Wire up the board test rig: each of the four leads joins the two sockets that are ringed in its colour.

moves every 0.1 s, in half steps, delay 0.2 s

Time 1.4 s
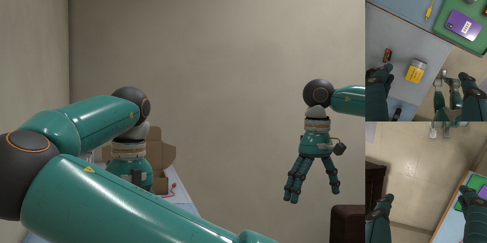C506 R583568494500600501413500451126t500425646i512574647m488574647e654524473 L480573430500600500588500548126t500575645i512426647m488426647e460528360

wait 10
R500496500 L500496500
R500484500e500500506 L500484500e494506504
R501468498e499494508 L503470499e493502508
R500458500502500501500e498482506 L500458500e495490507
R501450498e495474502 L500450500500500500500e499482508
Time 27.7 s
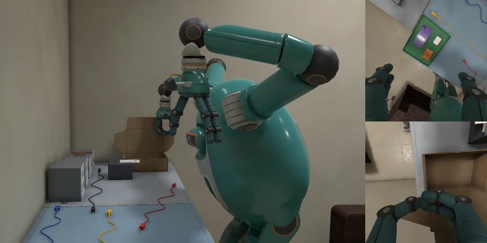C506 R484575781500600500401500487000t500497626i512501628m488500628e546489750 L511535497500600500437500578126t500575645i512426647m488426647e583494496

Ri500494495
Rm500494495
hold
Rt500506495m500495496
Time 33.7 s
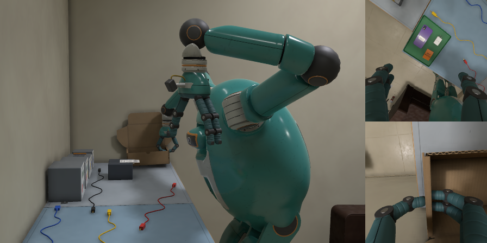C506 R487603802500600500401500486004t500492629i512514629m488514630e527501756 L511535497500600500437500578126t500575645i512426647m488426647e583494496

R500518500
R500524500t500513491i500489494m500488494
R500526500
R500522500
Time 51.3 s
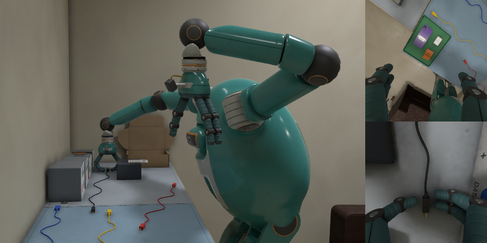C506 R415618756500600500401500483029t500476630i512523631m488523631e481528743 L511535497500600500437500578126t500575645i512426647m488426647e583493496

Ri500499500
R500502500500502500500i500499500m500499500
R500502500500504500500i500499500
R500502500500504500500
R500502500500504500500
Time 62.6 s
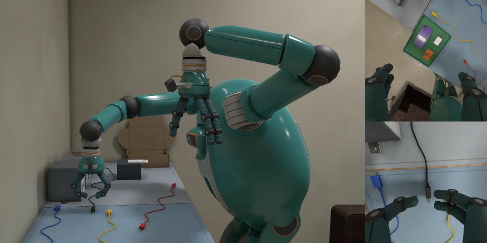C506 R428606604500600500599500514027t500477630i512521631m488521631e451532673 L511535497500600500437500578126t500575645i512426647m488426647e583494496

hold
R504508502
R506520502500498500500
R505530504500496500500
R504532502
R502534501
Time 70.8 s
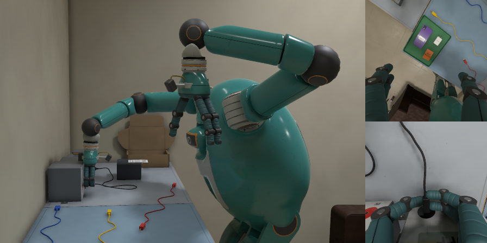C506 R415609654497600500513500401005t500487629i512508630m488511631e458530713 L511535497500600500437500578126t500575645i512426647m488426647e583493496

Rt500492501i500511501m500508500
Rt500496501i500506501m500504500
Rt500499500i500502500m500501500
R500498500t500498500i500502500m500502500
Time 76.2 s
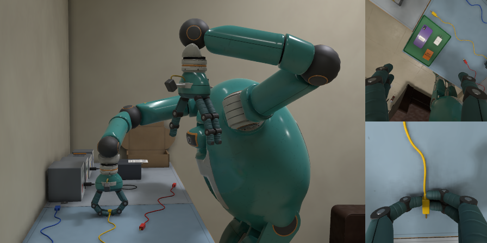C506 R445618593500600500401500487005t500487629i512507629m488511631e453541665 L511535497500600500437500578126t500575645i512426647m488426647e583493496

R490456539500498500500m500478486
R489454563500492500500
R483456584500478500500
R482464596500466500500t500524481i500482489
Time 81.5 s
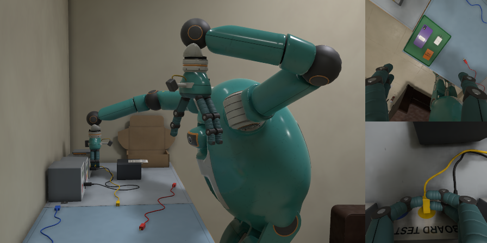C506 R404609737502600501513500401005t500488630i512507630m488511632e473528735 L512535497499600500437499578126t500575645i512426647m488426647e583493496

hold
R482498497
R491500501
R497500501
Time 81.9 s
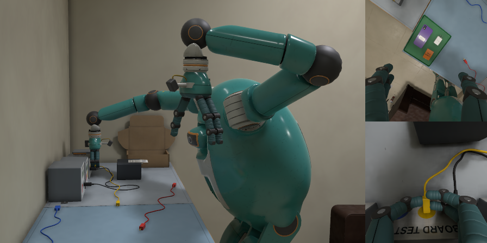C506 R404609737502600501513500401005t500488630i512507630m488511632e474528736 L512535497500600500437499578126t500575645i512426647m488426647e583493496

R502500501
R502500501
hold
hold
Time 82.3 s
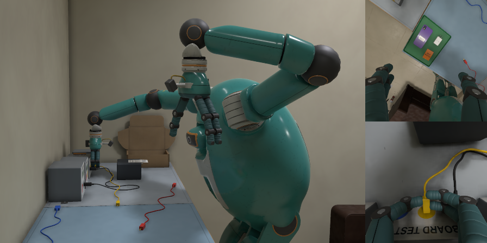C506 R404609737500600500513500401004t500488630i512507630m488511632e475527738 L511535497500600500437500578126t500575645i512426647m488426647e583493496

hold
R502500501
R504500502
R506500502
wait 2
Rt500522482i500483489m500479486
R503500503t500512491i500494495m500489492
R503500503500500500500t500498499i500506500m500502498
Rt500493501i500511501m500507499
Rt500492501i500512502m500508499
Rt500493500
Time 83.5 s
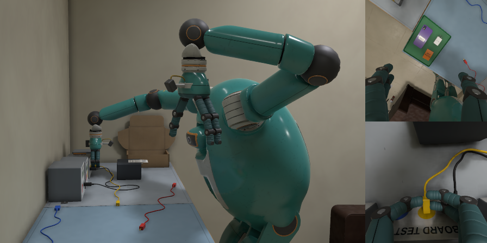C506 R404609737500600500514500401007t500487629i512510629m488513631e476527738 L511535497500600500437500578126t500575645i512426647m488426647e583493496

Rt500497500i500503501m500503500
Rt500500499
Ri500499500
hold
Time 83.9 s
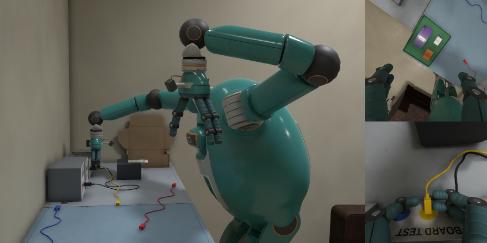C506 R405609738500600500513500401021t500480629i512519631m488518630e476527738 L511535497500600500437500578126t500575645i512426647m488426647e583493496

R501492498t500497500i500503500m500505501
R504480495500498500500t500497500m500506501
R512466486500486500500
R522458472500468500500m500501500
R529458456500454500500m500499500e523462518
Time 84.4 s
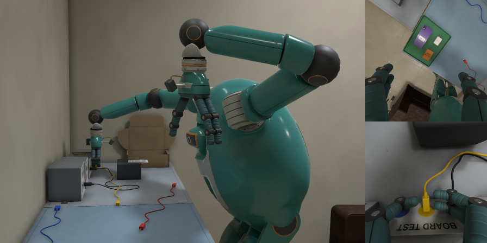C506 R406605736500600500517500402027t500478629i512521631m488523631e477525739 L511535497500600500437500578126t500575645i512426647m488426647e583493496

R532466442500446500500
R532474433498442499500
R533480429499442497500
R534486427499446497500
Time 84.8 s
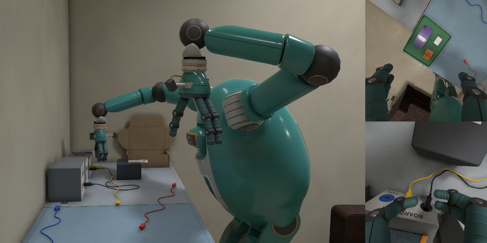C506 R412597724499600500553500415027t500477629i512522631m488522631e482518743 L511535497500600500437500578126t500575645i512426647m488426647e583493496

R535488426500454500500
R533492431500468500500
R528496442498484499500
R519498460498496499500
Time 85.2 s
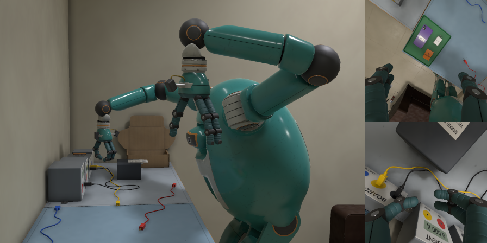C506 R420594709500600501579501438027t500477629i512522631m488522631e483516744 L511535497500600500437500578126t500575645i512426647m488426647e583493496

R508500481
hold
hold
hold
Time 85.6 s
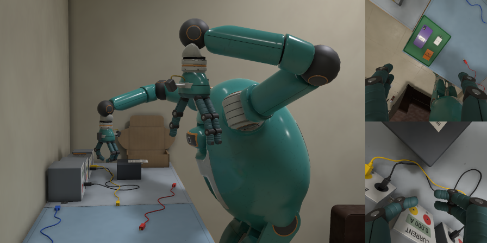C506 R422594704500600500580500440027t500477629i512522631m488522631e483516743 L511535497500600500437500578126t500575645i512426647m488426647e583493496

hold
R498500499
R496500498
hold
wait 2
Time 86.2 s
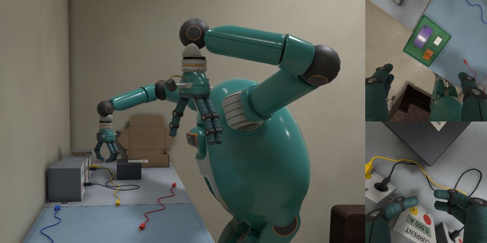C506 R422594703500600500580500439027t500477629i512522631m488522631e483516743 L511535497500600500437500578126t500575645i512426647m488426647e583493496

B500502500
B500505500
B500511500
B500517500
B500522500
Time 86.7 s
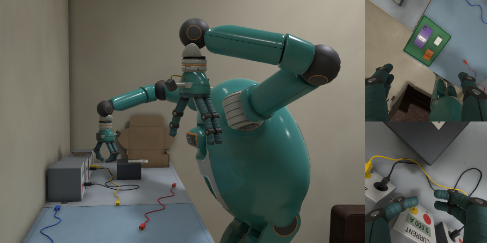C506 R422594702500600500580500439027t500477629i512522631m488522631e483516741 L511535496500600500437500578126t500575645i512426647m488426647e584493494

B500526500
B500531500
B500534500
B501535499
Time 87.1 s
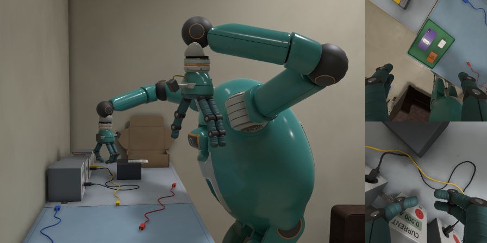C506 R423594692500600500580500439027t500477629i512522631m488522631e485516730 L513535486500600500437500578126t500575645i512426647m488426647e585493483

B501535499
B500536500
B500535500
B500533500
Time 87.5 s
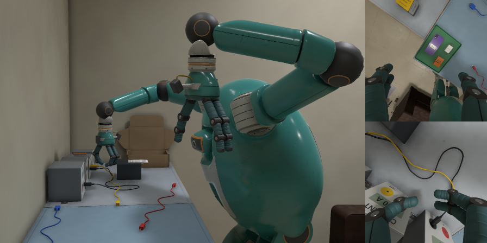C506 R426594677500600500579500439027t500477629i512522631m488522631e487516715 L515535471500600500437500578126t500575645i512426647m488426647e587493468

B500529500
B500526500
B500522500
B500517500
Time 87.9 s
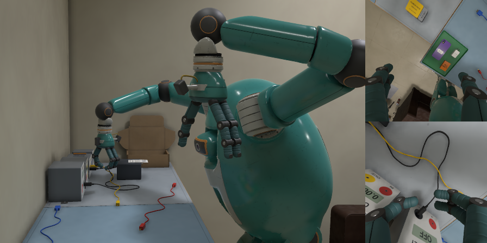C506 R428594663500600500579500439027t500477629i512522631m488522631e489516702 L517535457500600501437499578126t500575645i512426647m488426647e589493454

B500511500
B500505500
hold
hold
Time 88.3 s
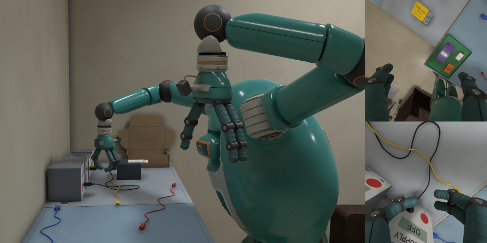C506 R429594657500600500579500439027t500477629i512522631m488522631e490516696 L518535450500600501437499578126t500575645i512426647m488426647e590493449

hold
hold
R508502486500498500500
R517506470500492500500
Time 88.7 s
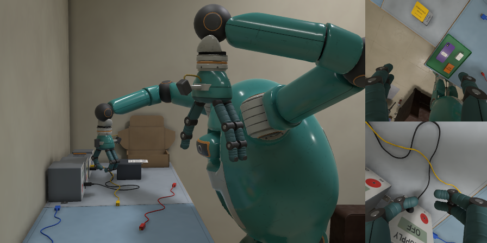C506 R429594657500600500579500439027t500477629i512522631m488522631e490516697 L518535451500600500437500578126t500575645i512426647m488426647e590493449

R525510456500474500500
R530514443500456500500
R533516436500446500500
R537518431500442500500
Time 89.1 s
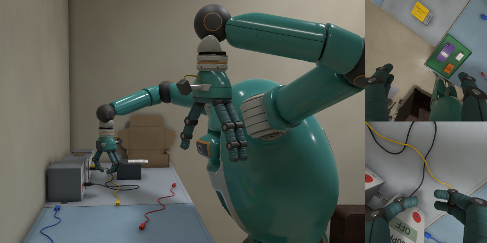C506 R433596650500600500587500450027t500477629i512522631m488522631e488518696 L518535451500600500437500578126t500575645i512426647m488426647e590493449

R539520432500440500500
R537520431501440498500
R535522436499454497500e473512476
R530522443498470499500
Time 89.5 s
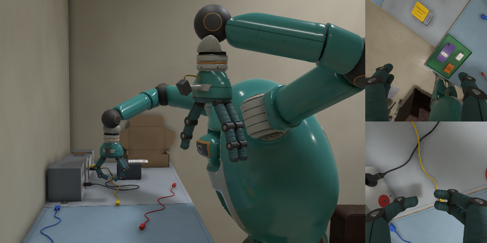C506 R441600635500600500600501492027t500477629i512522631m488522631e483521692 L518535451500600500437500578126t500575645i512426647m488426647e590493449

R524520458500484500500
R516520472500496500500
R508516486
R505510493
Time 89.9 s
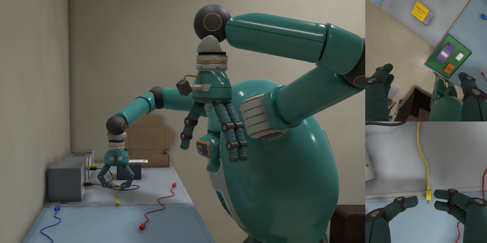C506 R447604624500600500599500512027t500477629i512522631m488522631e479524687 L518535451500600500437500578126t500575645i512426647m488426647e590493449

hold
hold
hold
hold
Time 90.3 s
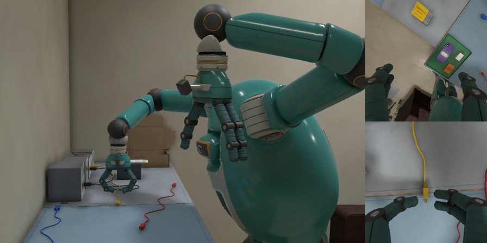C506 R448606623500600500599500512027t500477629i512522631m488522631e479525687 L518535451500600500437500578126t500575645i512426647m488426647e590493449

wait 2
R497508501
R497518503500502500500
R498528504
R498532504500502500500
R501532503
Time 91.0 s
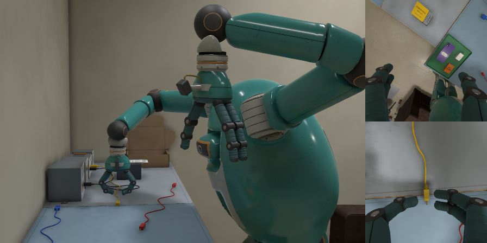C506 R447610623500600500599500511027t500477629i512522631m488522631e478527687 L518535451500600500437500578126t500575645i512426647m488426647e590493449

R500530500
R500524500
R499518502t500504500i500495499m500496500
R500512500t500505500i500494499m500495500
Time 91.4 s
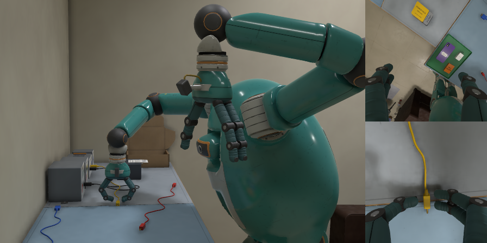C506 R447616623500600500599500510027t500477629i512522631m488522631e478530686 L518535451500600500437500578126t500575645i512426647m488426647e590493449

Rm500495500
R500502500t500503500i500495500m500495500
Rt500502500i500495500m500495500
Rt500502500i500495500m500495500
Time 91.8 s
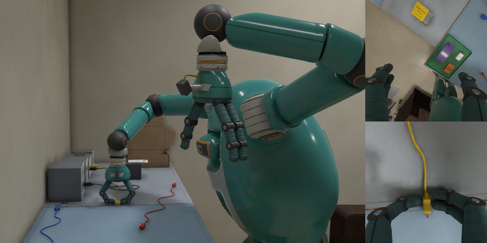C506 R447618623500600500599500510017t500482629i512516630m488517631e478531686 L518535451500600500437500578126t500575645i512426647m488426647e590493449

Rt500503500i500495500m500495500
Rt500504500i500495500m500495500
Rt500504500i500495500m500495500
Rt500500499i500499500m500499500
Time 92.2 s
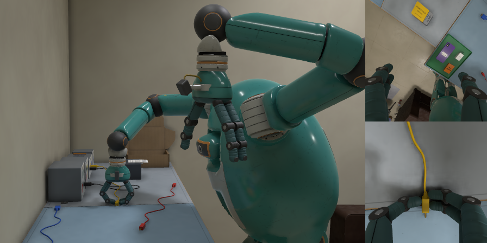C506 R447618624500600500599500510009t500484630i512511631m488512631e478531686 L518535451500600500437500578126t500575645i512426647m488426647e590493449

Rt500508494i500493495m500493495
R500498500t500517487i500487490m500486490
R498484504t500523482i500482486m500481486
R496466509500504500500t500523483i500482488m500480487
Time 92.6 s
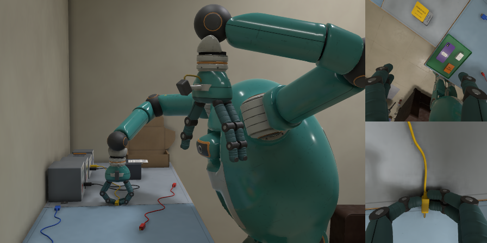C506 R447617624500600500599500510006t500486628i512508629m488510630e478531686 L518535451500600500437500578126t500575645i512426647m488426647e590493449

R490452529500518500500
R485446548500534500500t500523483i500483490m500479487
R479448567500550500500t500523482
R476458581500560500500i500482489m500478486
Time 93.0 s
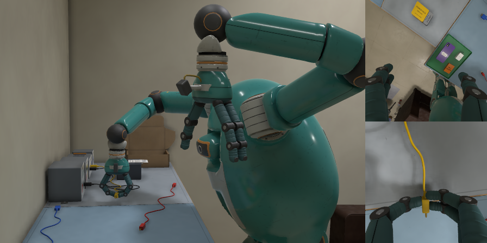C506 R445608629500600500600500497005t500487629i512507628m488511631e482525690 L518535451500600500437500578126t500575645i512426647m488426647e590493449

R473468586500566500500e541464532
R472476590500566500500
R470484589502566501500
R469490591503566499500
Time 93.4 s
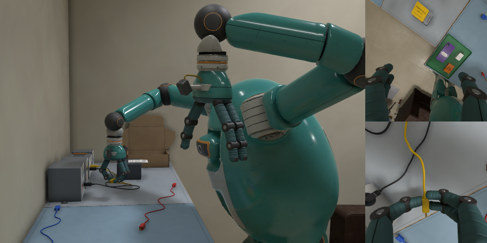C506 R439600648500600499588500452005t500487629i512507629m488510631e490518697 L518535451500600500437499578126t500575645i512426647m488426647e590493449

R467492590500566500500t500524481i500481488m500478485
R469496591500566500500
R469502591502566501500
R467504592502564501500
